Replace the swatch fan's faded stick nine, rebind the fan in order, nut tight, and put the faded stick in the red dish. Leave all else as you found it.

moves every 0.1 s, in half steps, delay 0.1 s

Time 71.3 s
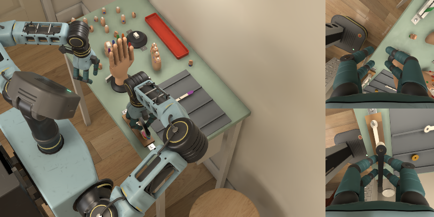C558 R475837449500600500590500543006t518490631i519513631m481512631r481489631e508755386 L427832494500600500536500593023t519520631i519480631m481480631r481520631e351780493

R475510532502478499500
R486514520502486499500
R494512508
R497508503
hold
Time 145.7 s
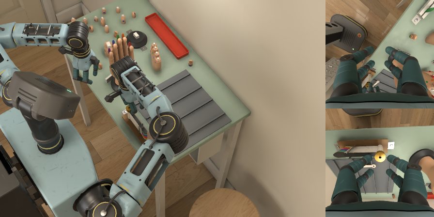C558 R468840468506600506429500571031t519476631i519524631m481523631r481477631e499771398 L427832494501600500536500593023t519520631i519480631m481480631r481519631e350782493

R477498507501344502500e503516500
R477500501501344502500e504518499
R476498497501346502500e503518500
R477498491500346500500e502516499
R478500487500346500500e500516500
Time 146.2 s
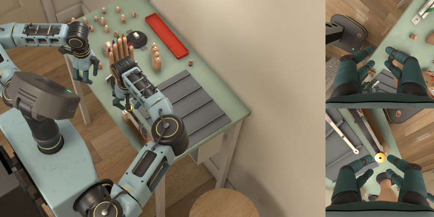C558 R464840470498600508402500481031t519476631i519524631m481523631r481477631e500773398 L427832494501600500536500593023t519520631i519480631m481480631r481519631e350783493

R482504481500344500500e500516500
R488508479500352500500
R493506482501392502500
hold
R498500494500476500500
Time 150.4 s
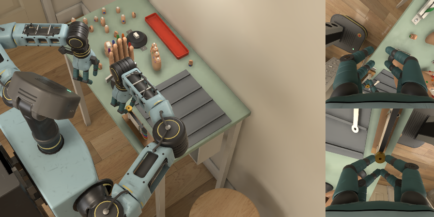C558 R461841469495600506425500434017t519485630i519518630m481506630r481497631e500775398 L427832494501600500536500593023t519520631i519480631m481480631r481519631e350783493

R521498503502650499500e497486500
R523498499502650499500e496484501
R522498495500650500500e493486504
R522498489500652500500e493484504
R518498485500652500500e493486504
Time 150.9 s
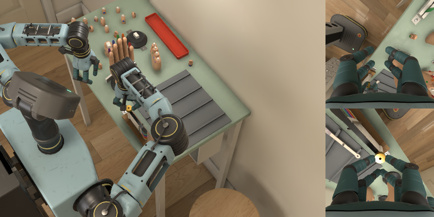C558 R466841470502600508402500522017t519485630i519517630m481506630r481497631e499773398 L427832494500600500536500593023t519520631i519480631m481480631r481519631e350782493

R516498481502652499500e493486504
R512498477502652499500e494488502
R508498475502652499500e494488502
R504498473500650500500e494490502
R499498474500650500500e494492502
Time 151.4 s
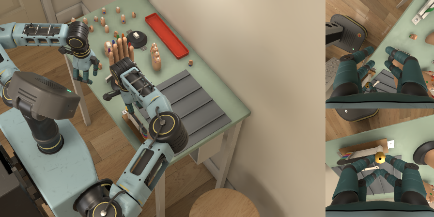C558 R469841466509600502482500598017t519485630i519517630m481506630r481497631e498769399 L427832494501600500536500593023t519520631i519480631m481480631r481519631e350782493

R494498474500650500500e494492502
R488498476500652500500e494494502
R485498479500652500500e494492502
R480498483500652500500e494494502
R478498487500650500500e494494502
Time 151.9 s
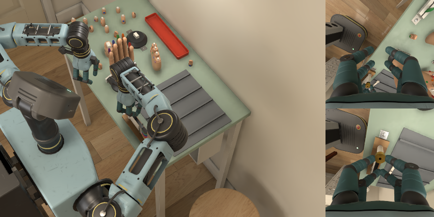C558 R467841462506600493577500564017t519485630i519518630m481506630r481497631e498767399 L427832494500600500536500593023t519520631i519480631m481480631r481519631e350782493

R477498491500650500500e493492504
R476498497500650500500e491492505
R480498501500638500500i500468482e493492504
R483500504502612499500e493490501
R490500503502578499500t500510496i500482493m500483491r500517490
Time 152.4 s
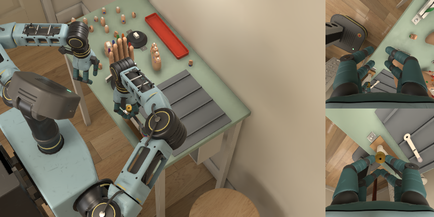C558 R463841461498600491597500477017t519485630i519517630m481506630r481497631e497766399 L427832494500600500536500593023t519520631i519480631m481480631r481519631e350782493

Rt500501500i500501500m500499500r500499500
R497498500500518500500t500498500i500502500m500502500r500498500
Rt500496500i500504500m500504500r500496500
Rt500491500i500508500m500514500r500487500
Rt500490501i500509500m500514500r500484500
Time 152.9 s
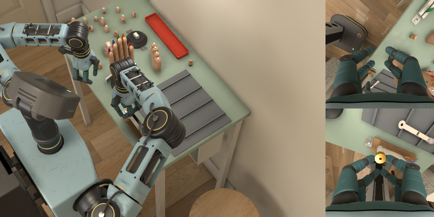C558 R462841462496600492584499445024t519481630i519521631m481509631r481493631e496765399 L427832494501600500536500593023t519520631i519480631m481480631r481519631e350782493

Rt500496501i500504500r500486500
Rt500501501i500498501m500506500
R503496495501474502500t500503500i500496500
R509492489501428502500
R517492489500382500500
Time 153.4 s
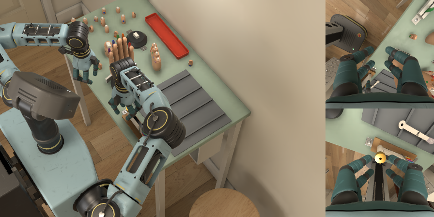C558 R462841461496600492587500450032t519476631i519525631m481523631r481477631e497765399 L427832494501600500536500593023t519520631i519480631m481480631r481519631e350782493

R522494492500354500500i500499500e504510499
R524496498500344500500e501508502
R524498503500342500500e501508502
R522498508500342500500e504510499
R519500513500342500500e503512500
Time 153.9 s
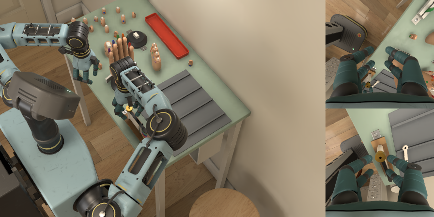C558 R466840461503600492593500537030t519477631i519523631m481523631r481477631e498766399 L427832494501600500536500593023t519520631i519480631m481480631r481519631e350782493

R514498517500342500500e501512502
R508498519500342500500e501512502
R504498520500342500500e501512502
R500500521500342500500e501512502
R494500521500342500500e501514502
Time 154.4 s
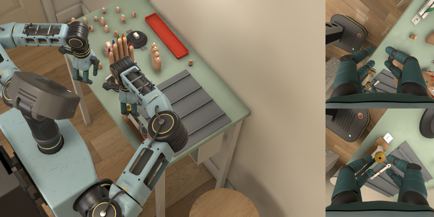C558 R469840465508600500498500600030t519477631i519523631m481523631r481477631e499769398 L427832494501600500536500593023t519520631i519480631m481480631r481519631e350783493

R490498519502342499500e504514499
R484498516502342499500e504514499
R482500513500342500500e501516502
R478500508500342500500e501518502
R477500504500342500500e500516503
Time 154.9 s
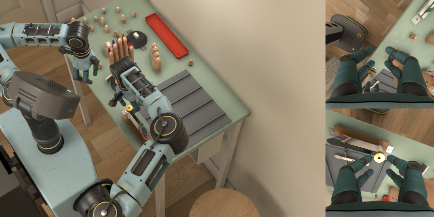C558 R467840469505600507415500553030t519477631i519523631m481523631r481477631e499771398 L427832494501600500536500593023t519520631i519480631m481480631r481519631e350782493

R475498498500342500500
R476498494500342500500
R477498488500340500500
R480500483501340502500e501518502
R485502479501342502500e502514499 Le499504498
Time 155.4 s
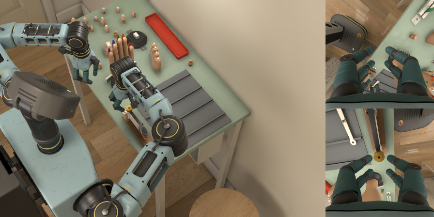C558 R462840469496600507415500448030t519477631i519523631m481523631r481477631e500775398 L427832494501600500536500593023t519520631i519480631m481480631r481519631e350782493

R489506475501342502500e502510499
R495508478500368500500
R497504484500414500500
hold
hold
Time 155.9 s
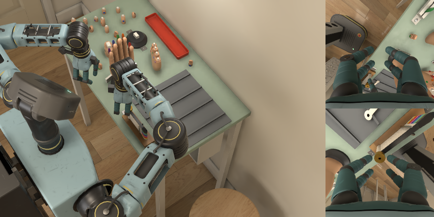C558 R460841466491600500499500400030t519477631i519523631m481523631r481477631e500778398 L427832494501600500536500593023t519520631i519480631m481480631r481519631e350784493

hold
hold
R500500497
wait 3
R502498496
hold
hold
